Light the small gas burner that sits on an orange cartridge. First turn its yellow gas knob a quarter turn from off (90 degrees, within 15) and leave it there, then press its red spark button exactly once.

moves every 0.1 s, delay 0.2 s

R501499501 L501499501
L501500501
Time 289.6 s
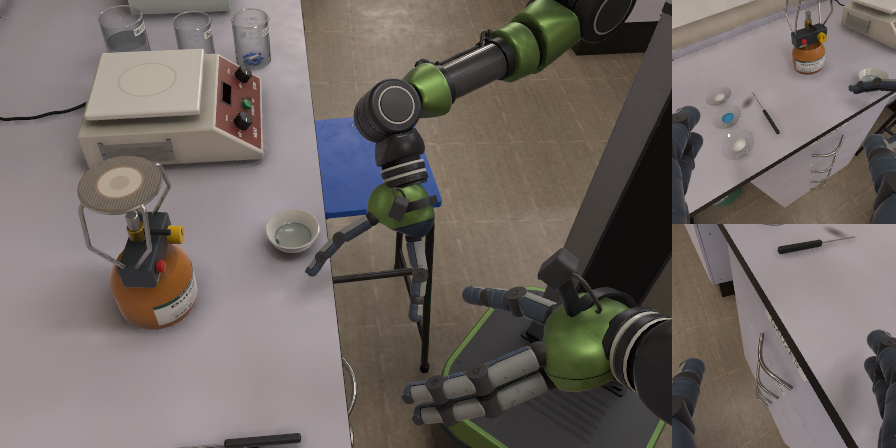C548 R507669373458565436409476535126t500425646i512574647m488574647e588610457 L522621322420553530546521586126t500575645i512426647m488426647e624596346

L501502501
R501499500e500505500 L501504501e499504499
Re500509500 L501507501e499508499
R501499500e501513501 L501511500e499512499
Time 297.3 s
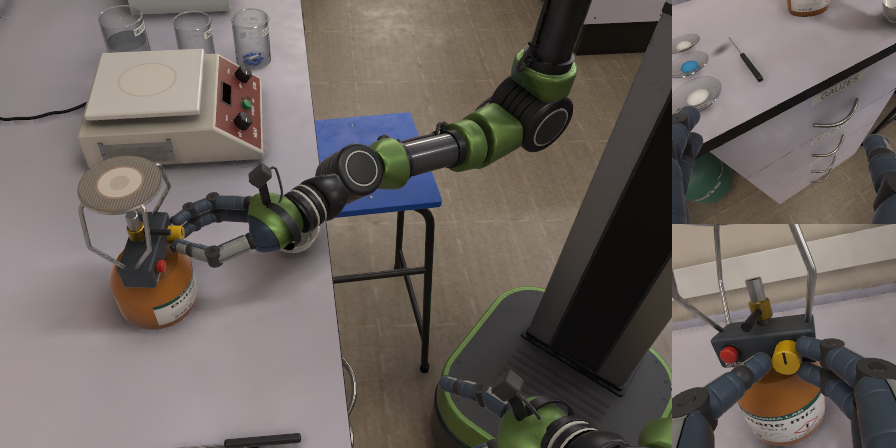C548 R448654383401511490491509599020t500481645i512518646m488518646e577655450 L522666322420553530546521586126t500575645i512426647m488426647e624641346

Rt500511497i500491498m500492498
Rt500511496i500491497m500491497
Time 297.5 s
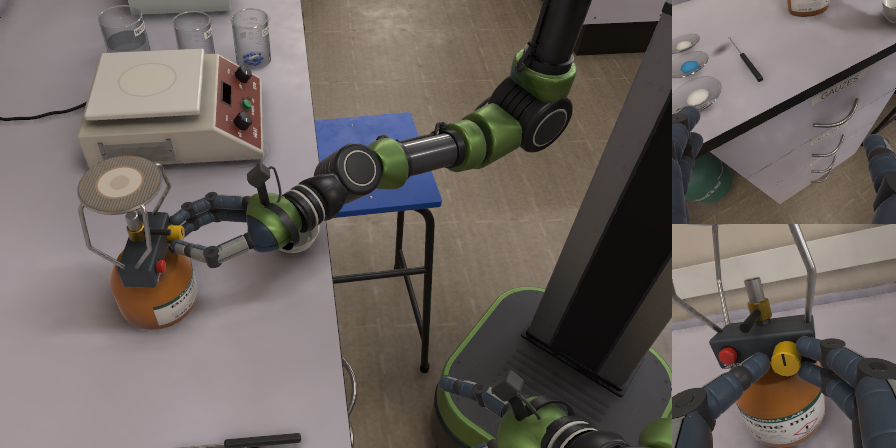C548 R448654383401511490491509599020t500481645i512518647m488518647e576655450 L522666322420553530546521586126t500575645i512426647m488426647e624641346

hold
Rt500510496i500491497
hold
R502499500m500492497
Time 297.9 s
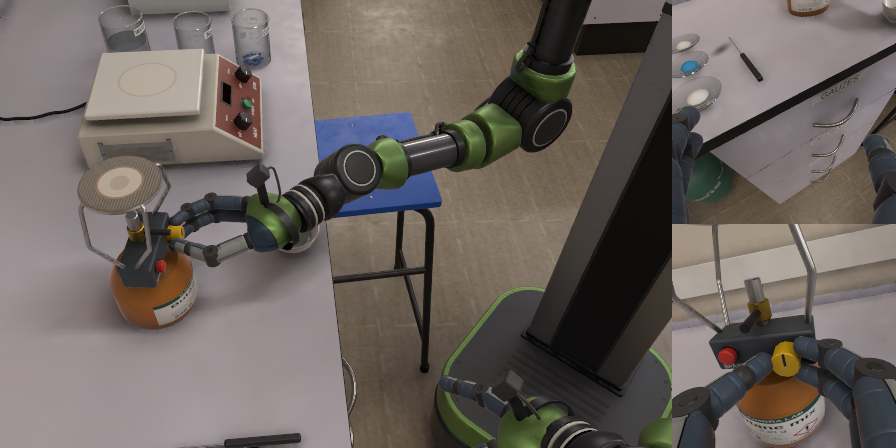C548 R448654383401511490491509599015t500483645i512516646m488515646e576655450 L522666322420553530546521586126t500575645i512426647m488426647e624641346

Rt500511496
hold
Ri500491497
Rm500491497
hold
R502499501
hold
R502499500503500500500
R502499500508500500500
R502499500514500500500
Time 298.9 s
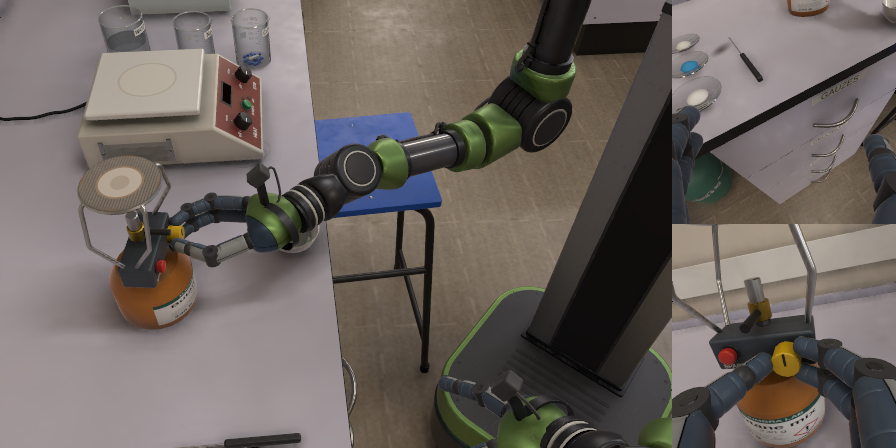C548 R448654383401511490491509599015t500483645i512516646m488515646e576655450 L522666322420553530546521586126t500575645i512426647m488426647e624641346

R502499500519500499500
R502499500523500499500
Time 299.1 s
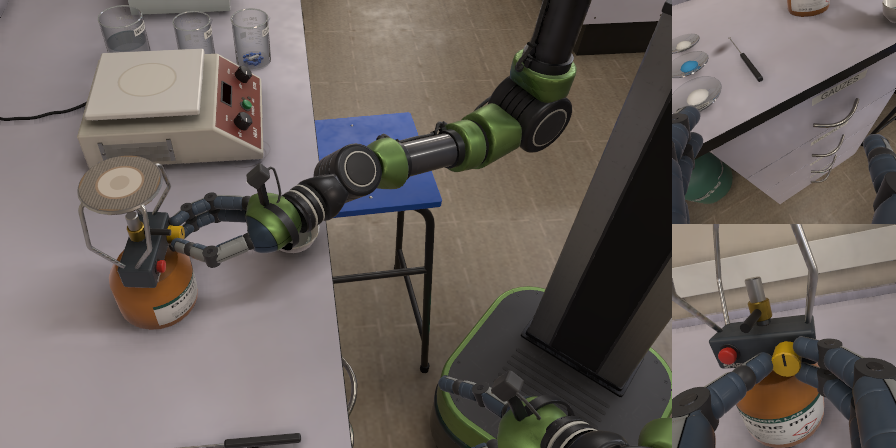C548 R448654383401511491491506599015t500483645i512516646m488515646e576655450 L522666322420553530546521586126t500575645i512426647m488426647e624641346

R502499500525500499500
R502499500526500499500
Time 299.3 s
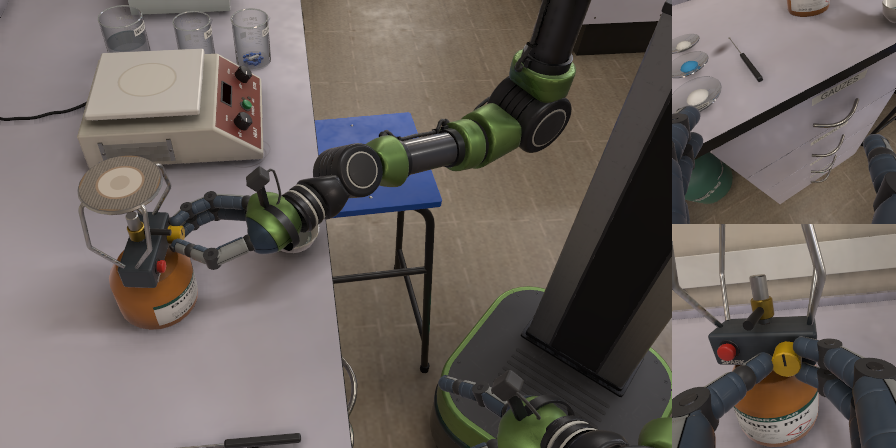C548 R448654383401512492491497600015t500483645i512516646m488515646e576655449 L522666322420553530546521586126t500575645i512426647m488426647e624641346

R502499500526500499500
R502499500526500499500
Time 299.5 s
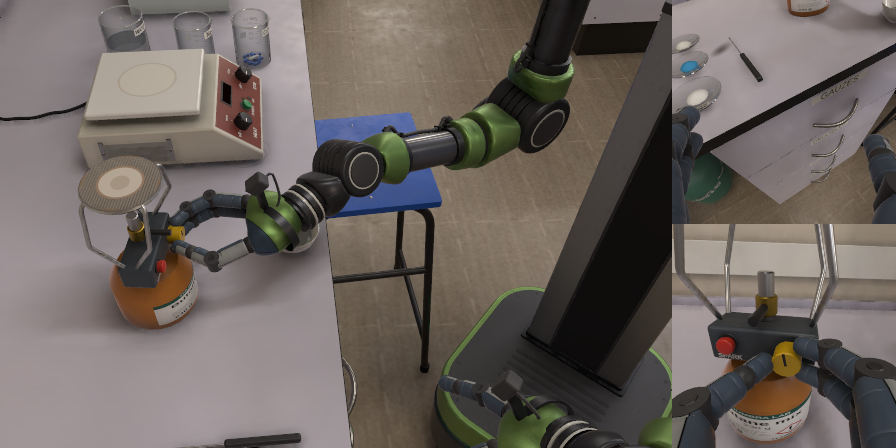C548 R448654383401514493491485598015t500483645i512516646m488515646e575655449 L522666322420553530546521586126t500575645i512426647m488426647e624641346

R502499500525500499500
R502499500525500498500
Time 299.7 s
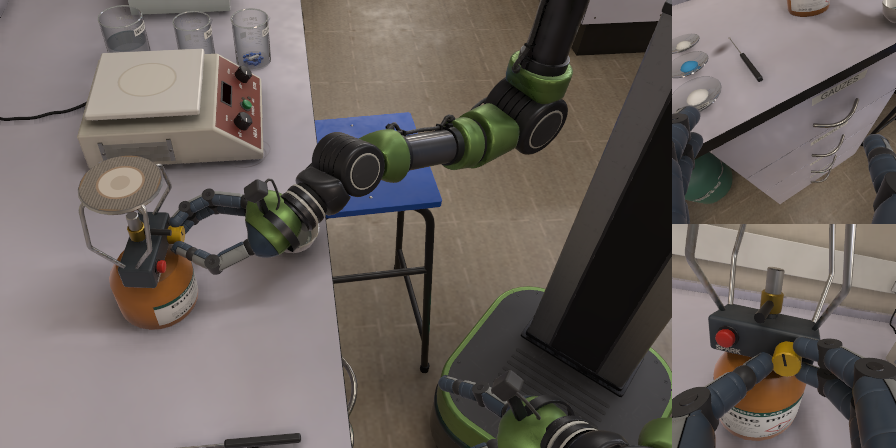C548 R448654383401515495491471595015t500483645i512516646m488515646e574655448 L522666322420553530546521586126t500575645i512426647m488426647e624641346

R502499501525500498500
R501499501526500498500
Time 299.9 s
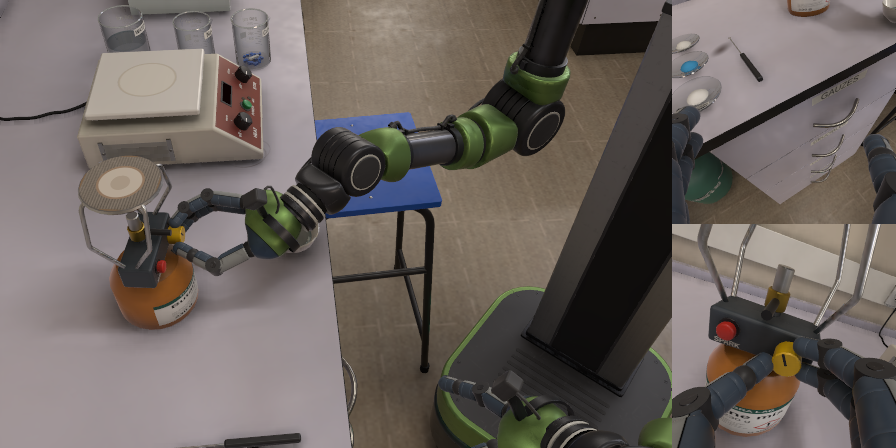C548 R448654383401516498491458590015t500483645i512516646m488515646e572655447 L522666322420553530546521586126t500575645i512426647m488426647e624641346

R502499501526500499500
R501499500526500499500
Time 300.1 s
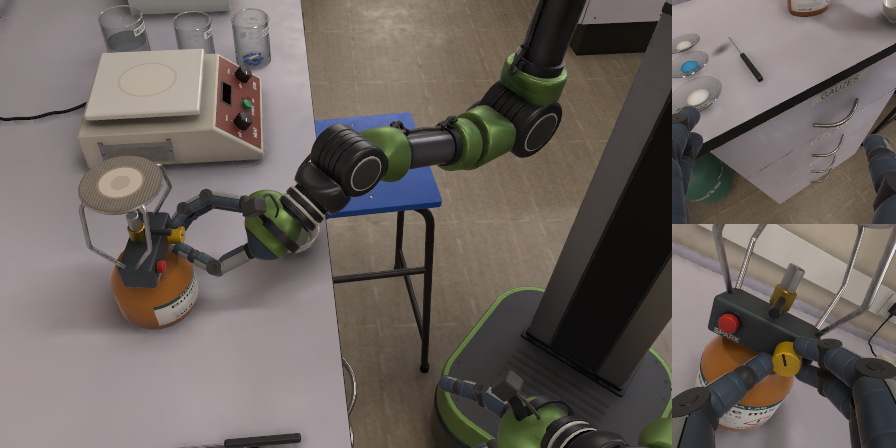C548 R448654383402518500490447584015t500483645i512516646m488515646e571655446 L522666322420553530546521586126t500575645i512426647m488426647e624641346

R501499500526501499500
R502499500525501499500
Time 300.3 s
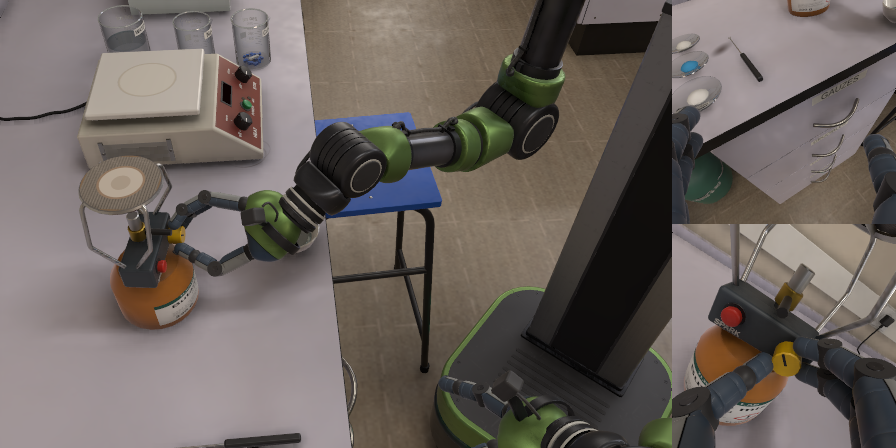C548 R448654383402518502490436576015t500483645i512516646m488515646e569655444 L522666322420553530546521586126t500575645i512426647m488426647e624641346

R502499500525500499500
R502499500525500498500
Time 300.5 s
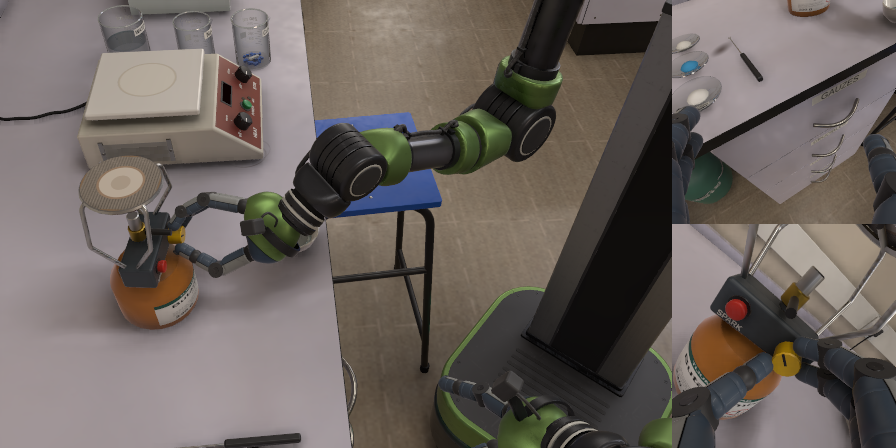C548 R448654383402518505490426566015t500483645i512516646m488515646e568654443 L522666322420553530546521586126t500575645i512426647m488426647e624641346

R501499500526500498500
R501499500526500498500
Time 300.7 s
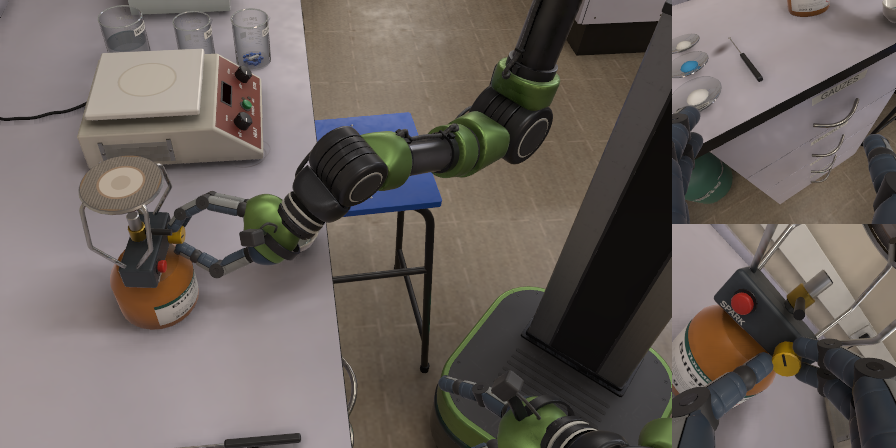C548 R448654383402518508489418556015t500483645i512516646m488515646e566654441 L522666322420553530546521586126t500575645i512426647m488426647e624641346

R502499500526500499500
R502499500525500499500
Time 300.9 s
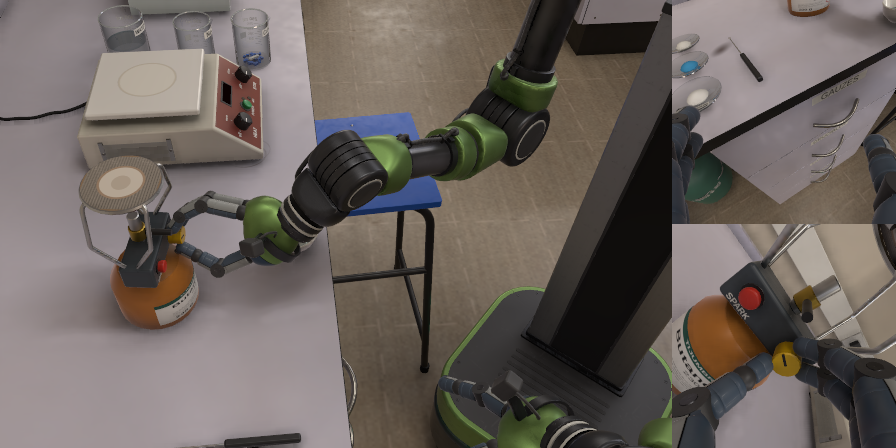C548 R448654383402518510488411544015t500483645i512516646m488515646e564654439 L522666322420553530546521586126t500575645i512426647m488426647e624641346

R501499500524500499500
R501499500519501499500
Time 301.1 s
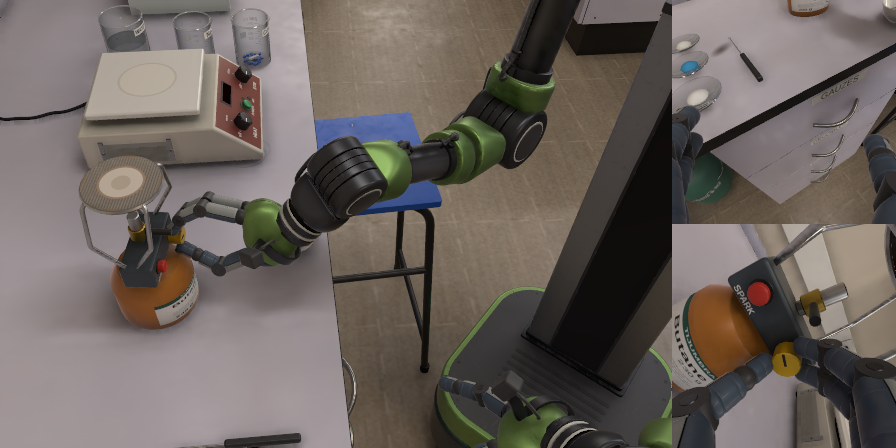C548 R448654383402517512488406531015t500483645i512516646m488515646e563653437 L522666322420553530546521586126t500575645i512426647m488426647e624641346

hold
hold
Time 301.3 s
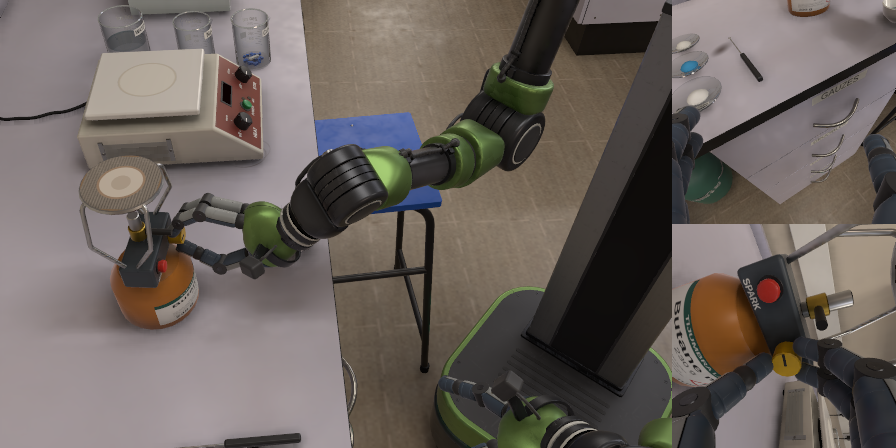C548 R448654383402516514487403519015t500483645i512516646m488515646e561652435 L522666322420553530546521586126t500575645i512426647m488426647e624641346

R502499500502500500500
hold
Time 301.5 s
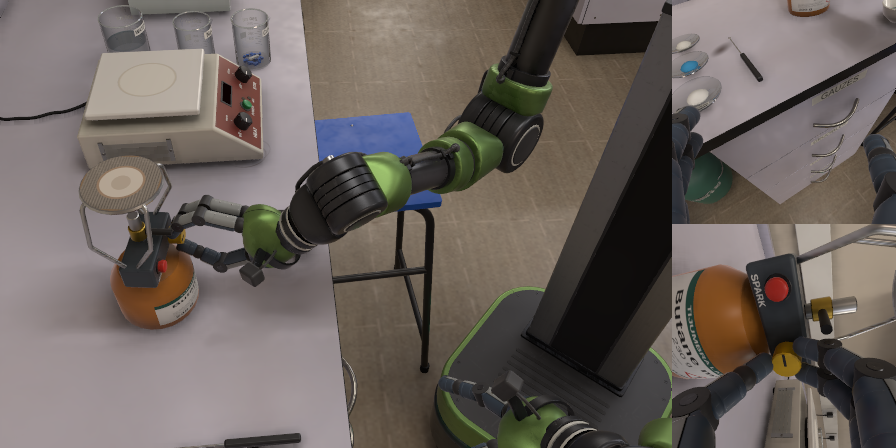C548 R448654383402515516487401510015t500483645i512516646m488515646e561652434 L522666322420553530546521586126t500575645i512426647m488426647e624641346

hold
hold
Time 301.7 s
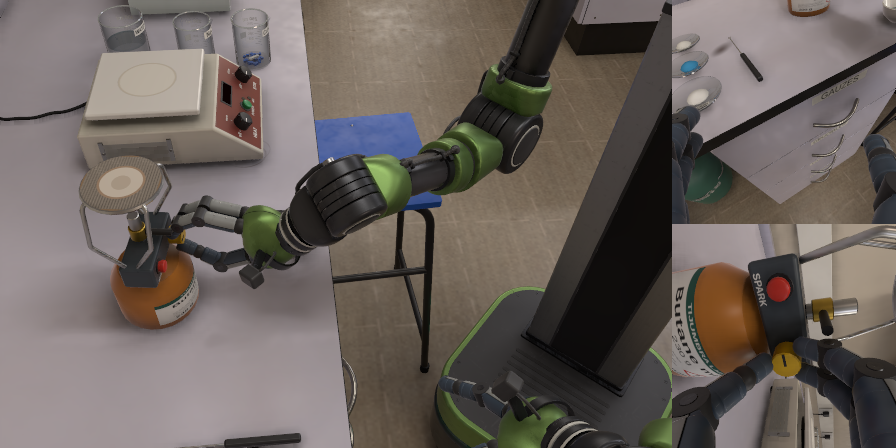C548 R448654383403515517487401509015t500483645i512516646m488515646e560652433 L522666322420553530546521586126t500575645i512426647m488426647e624641346

Rt500506498i500495498m500496498
Rt500499500i500499500m500499500
R504499501t500498500i500502500m500501500
R506499500t500497500i500503500m500503500
R511500499t500497500i500504500m500504500
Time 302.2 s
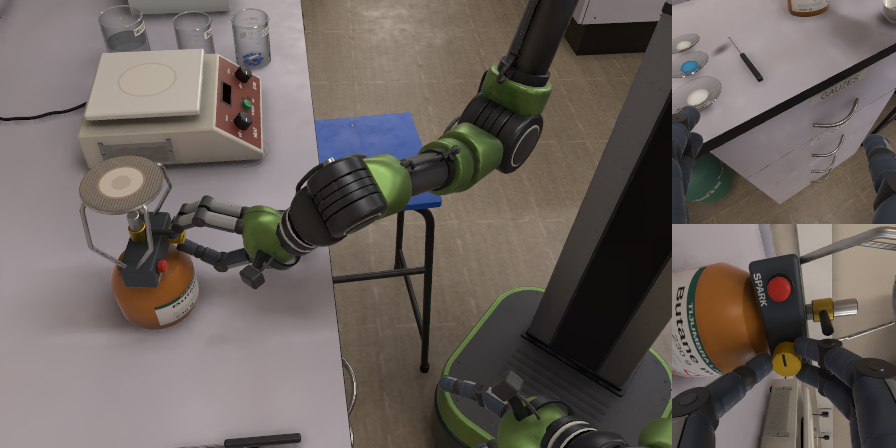C548 R448654383402515517487401509016t500483645i512516646m488516646e560652434 L522666322420553530546521586126t500575645i512426647m488426647e624641346

R515499498499501499500
R518499496494504496500t500499500
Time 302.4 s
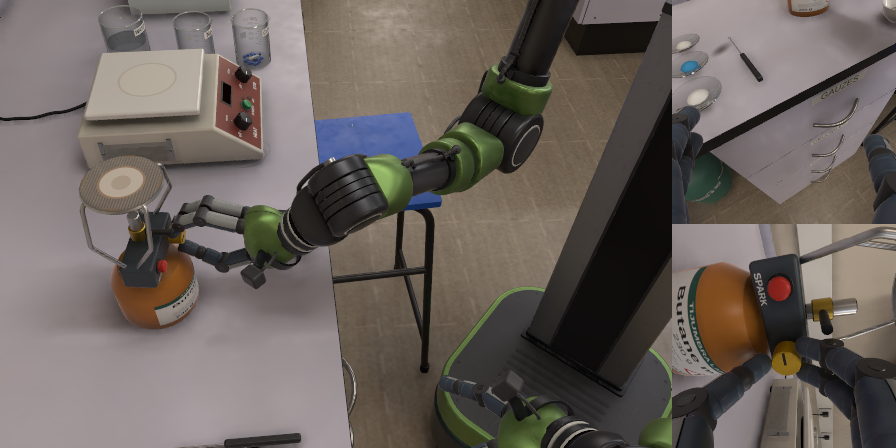C548 R449654383402515516486401509019t500481645i512518647m488517647e561652434 L522666322420553530546521586126t500575645i512426647m488426647e624641346

R519499494489508493500i500502500m500502500
R517499491485511491500t500499500
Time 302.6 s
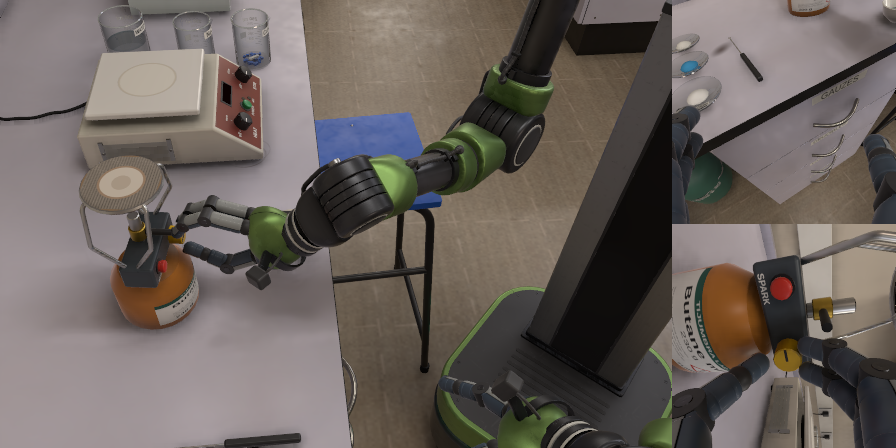C548 R451654383403515516486401509023t500479645i512520647m488519646e562652434 L522666322420553530546521586126t500575645i512426647m488426647e624641346

R515499489482512489500
R512499487481513489500t500498501m500501500
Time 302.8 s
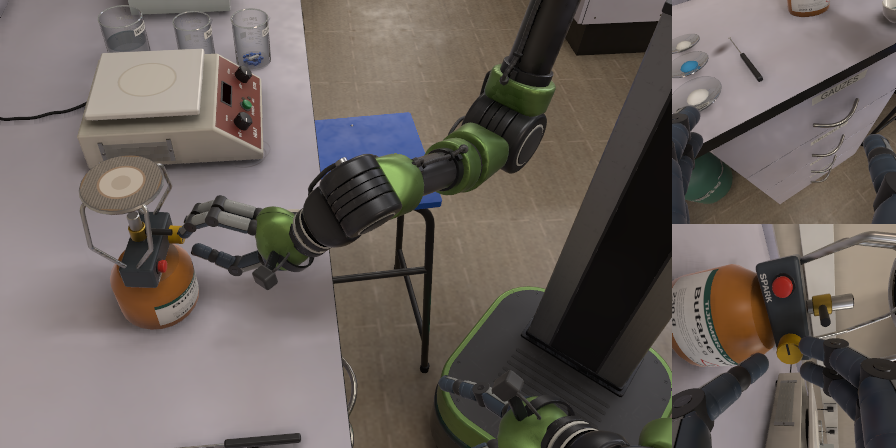C548 R454654382404519519484402513024t500479645i512521647m488520646e562652434 L522666322420553530546521586126t500575645i512426647m488426647e624641346

R510499485480513488500
R507500484480514488500
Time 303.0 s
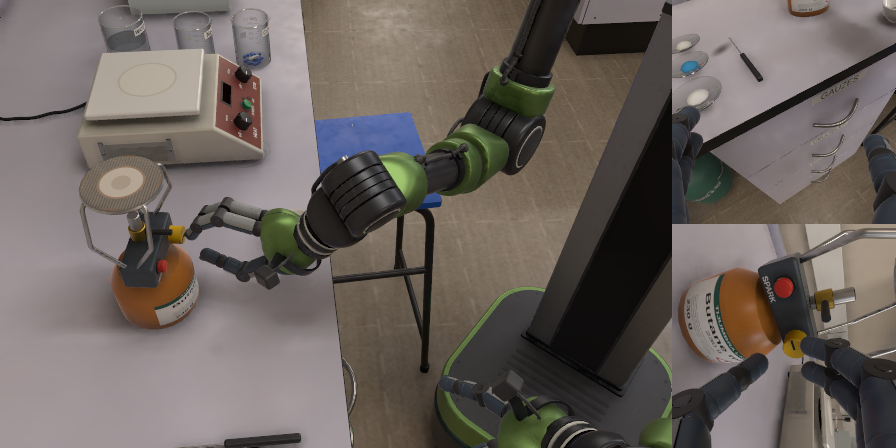C548 R456654381406525523480405523026t500478645i512522647m488521647e561652432 L522666322420553530546521586126t500575645i512426647m488426647e624641346

R505500484480514488500
R502500484481513488500
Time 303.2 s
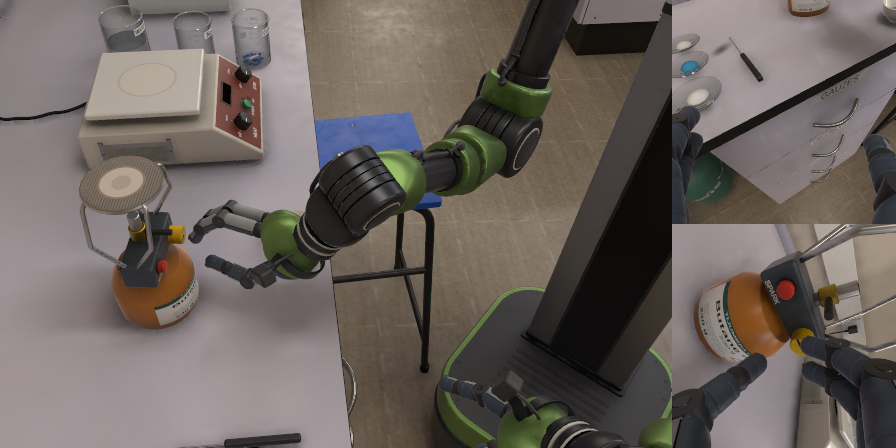C548 R458655378409533526477409534027t500477646i512522647m488521647e559651430 L522666322420553530546521586126t500575645i512426647m488426647e624641346

R500500484481513488500
R497500483480513488500
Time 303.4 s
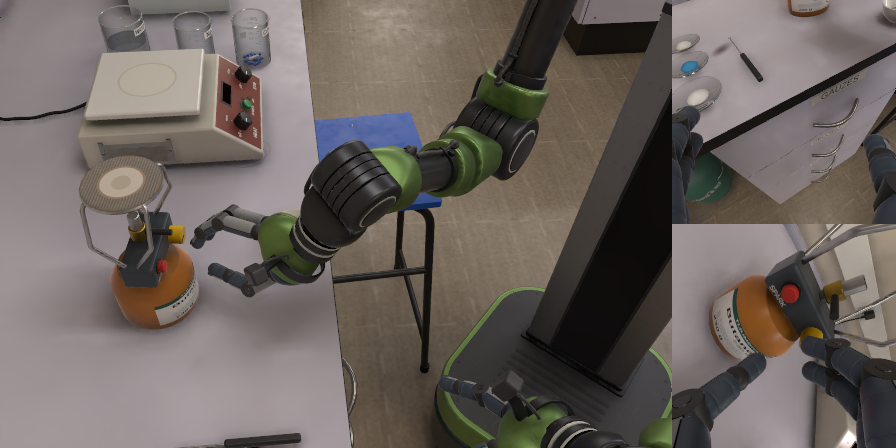C548 R458655376414542529474415546028t500477646i512522647m488522647e556649427 L522666322420553530546521586126t500575645i512426647m488426647e624641346

R495499483480513488500
R493500485482512489500
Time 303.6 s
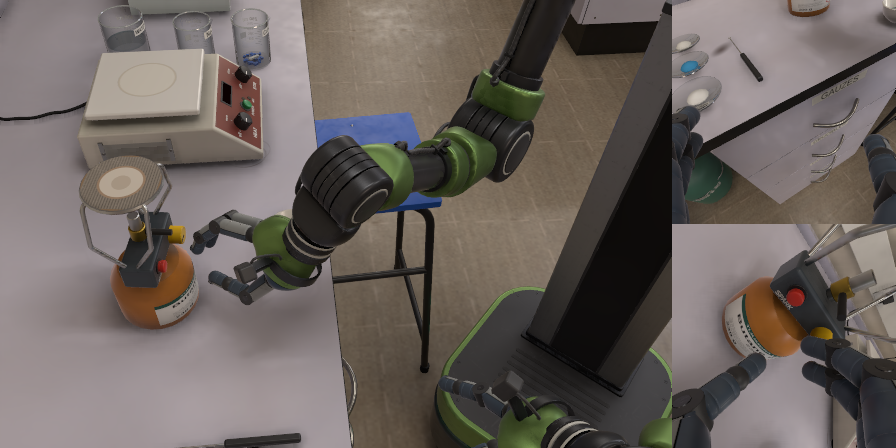C548 R459656373419550530473422556028t500477646i512522647m488522647e554648424 L522666322420553530546521586126t500575645i512426647m488426647e624641346

R492499488484510490500
R492499492488508492500
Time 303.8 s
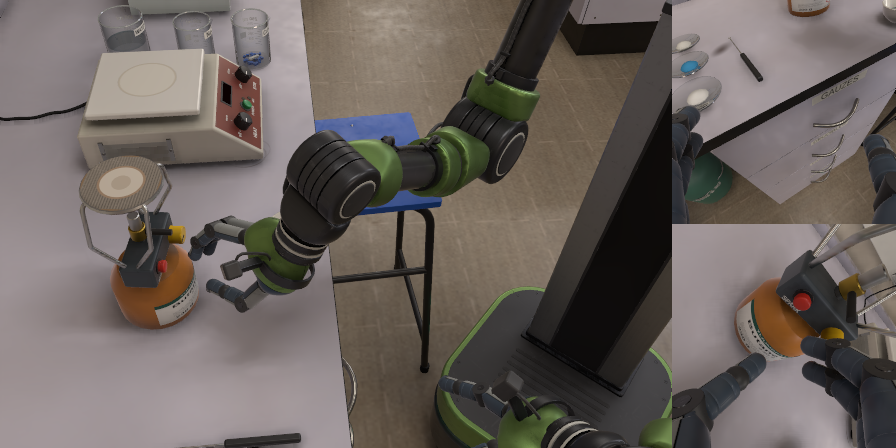C548 R458656371424558530472430566028t500477646i512522647m488522647e551646422 L522666322420553530546521586126t500575645i512426647m488426647e624641346

R493499495491506494500
R495499498494504497500
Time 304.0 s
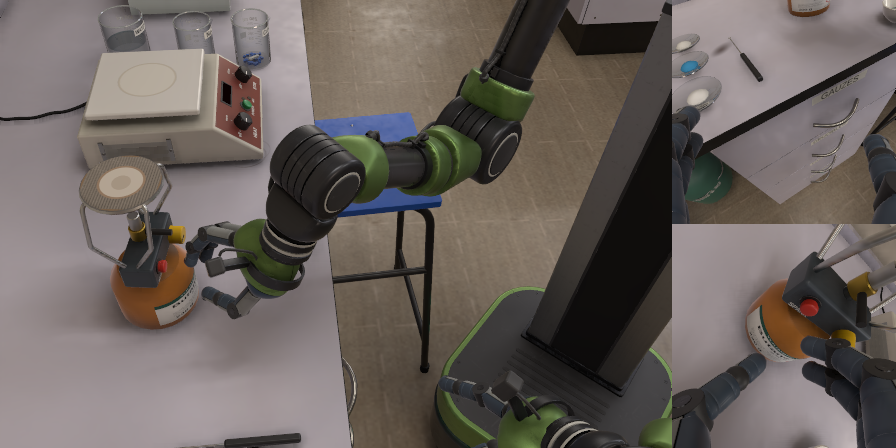C548 R457656368429565529473438574028t500477646i512522647m488522647e548645421 L522666322420553530546521586126t500575645i512426647m488426647e624641346

hold
hold
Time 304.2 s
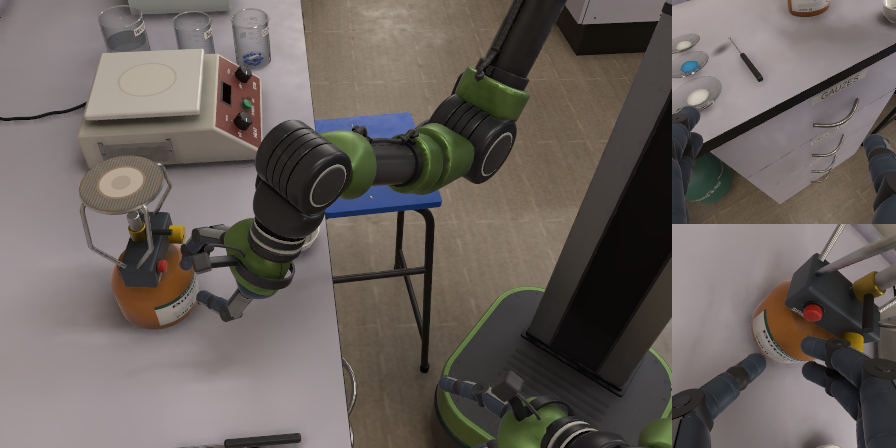C548 R455656367433569528474443578028t500477646i512522647m488522647e545644420 L522666322420553530546521586126t500575645i512426647m488426647e624641346

hold
hold
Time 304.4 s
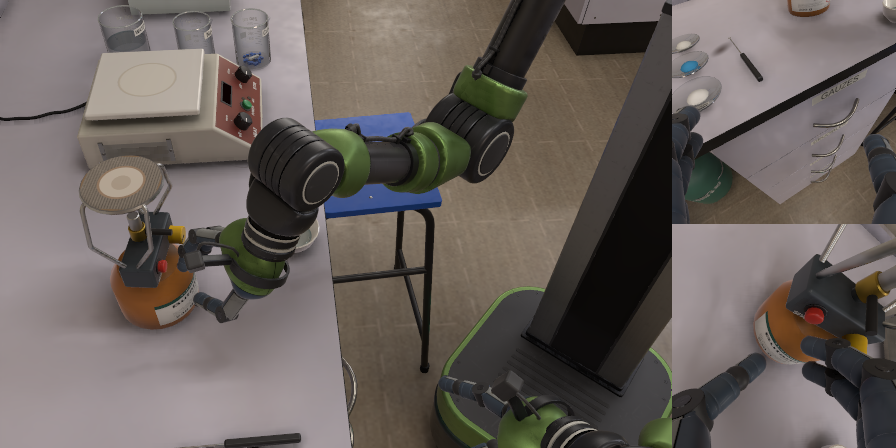C548 R455656367434570527474445580028t500477646i512522647m488522647e545643420 L522666322420553530546521586126t500575645i512426647m488426647e624641346

R499499499500501500500
R497499498500502500500
R494499498
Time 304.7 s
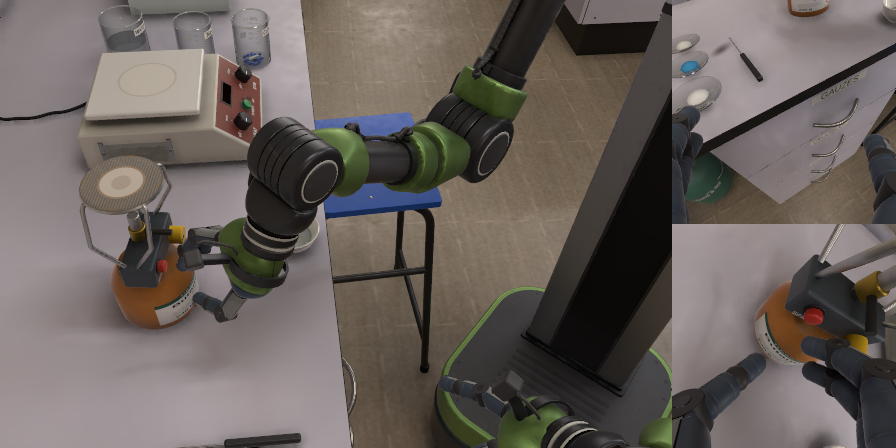C548 R455656367434571527475446580028t500477646i512522647m488522647e545643420 L522666322420553530546521586126t500575645i512426647m488426647e624641346

R492499499
R492499500
